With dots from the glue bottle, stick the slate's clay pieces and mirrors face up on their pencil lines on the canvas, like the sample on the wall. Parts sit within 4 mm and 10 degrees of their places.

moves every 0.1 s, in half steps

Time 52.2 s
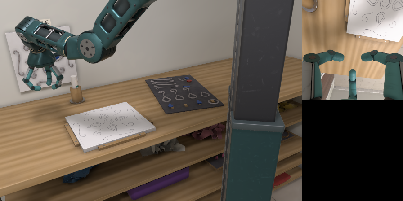C523 R399585498500600500513500401047t500468636i528516637m472516637e460536452

B526498465
R501500496 B522498471
B518499477
B514499484
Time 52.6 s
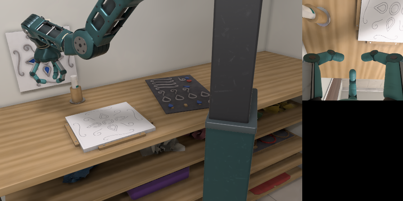C523 R398586515500600500503500400047t500468636i528516637m472516637e454536462

R501498498 B510499488
B505499492
hold
hold
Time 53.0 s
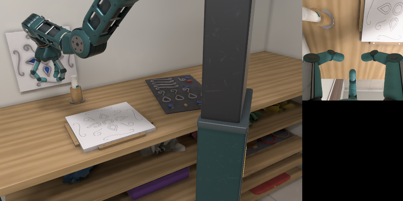C523 R397586518500600500500500400047t500468636i528516637m472516637e452536465

hold
hold
hold
hold
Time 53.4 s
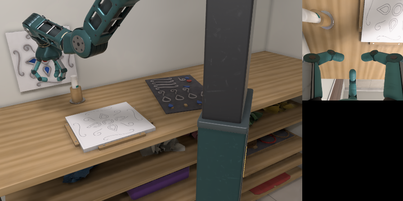C523 R398585518500600500500500400047t500468636i528516637m472516637e452536465

hold
hold
R503498511500498500500
R505498525500494500500
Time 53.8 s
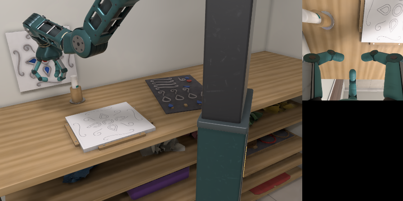C523 R398585519500600500501500400047t500468636i528516637m472516637e452536465

R509494545500490500500
R511488564500486500500
R515476585500480500500
R519466598500474500500
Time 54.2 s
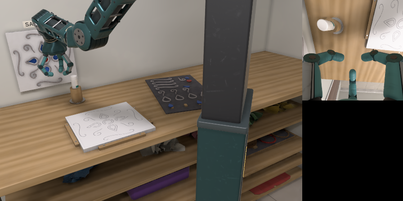C523 R400583533501600499512499401047t500468636i528516637m472516637e453531473

R520454601501474503500
R517446596501476503500
R513450578502480501500
R511456558500484500500
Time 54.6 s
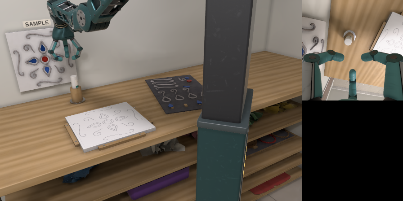C523 R404572553500600500529500404047t500468636i528516637m472516637e453519487

R507468536500490500500
R504478520502494501500
R502490507
hold
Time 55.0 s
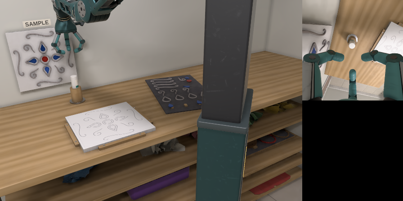C523 R405567558500600500535500406047t500468636i528516637m472516637e453514491

R500500500
hold
R500502500
R500508500e500506500
R500522500e500522500
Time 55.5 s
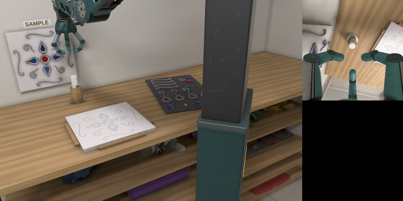C523 R405568558500600500535500406047t500468636i528516637m472516637e453515491

R500538500e500536500
R498550499e500540500
R498550499e500540500
R500542500e500538500
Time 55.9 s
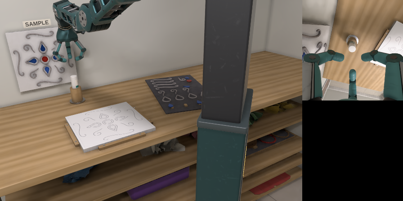C523 R405578558500600500535500406047t500468636i528516637m472516637e453523491

R500536500e500538500
R500536500e500538500
R500536500e500540500
R500538500e500540500
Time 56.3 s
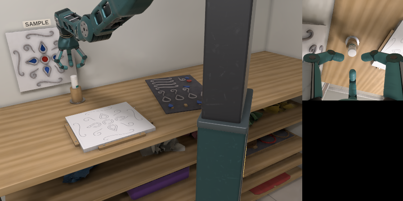C523 R405586558500600500535500406047t500468636i528516637m472516637e453531491

R500534500e500540500
R500522500e499534502
hold
hold
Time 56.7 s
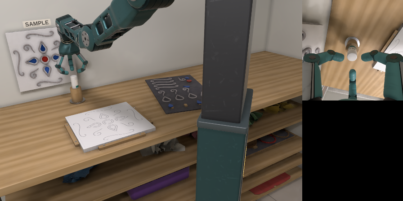C523 R405591558500600500535500406047t500468636i528516637m472516637e453538491

hold
hold
hold
R500514500
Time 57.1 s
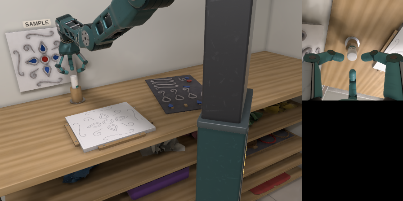C523 R405591559500600500535500406047t500468636i528516637m472516637e453538491

R499528502
R499538502
R499542502
R500542500
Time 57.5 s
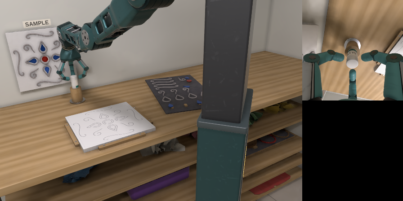C523 R405600559500600500535500406047t500468636i528516637m472516637e453537491

R500534500
R500524500
R500516500
R501508498
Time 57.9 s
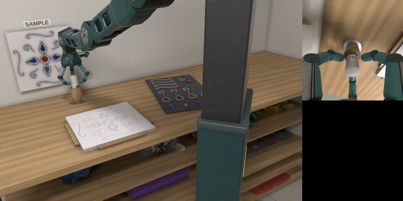C523 R405604559500600500534500406047t500468636i528516637m472516637e453536492

hold
hold
hold
Rt500504500i496497500m504497500
hold
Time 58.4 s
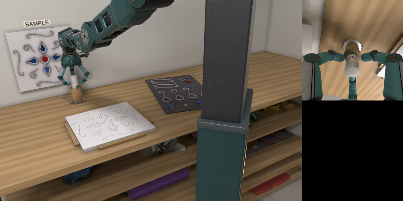C523 R405604559500600500535500406043t500470636i526515637m474515637e453536492

Ri496497500m504497500
Rt500505500i496497500m504497500
Ri496497500m504497500
Ri496497500m504497500
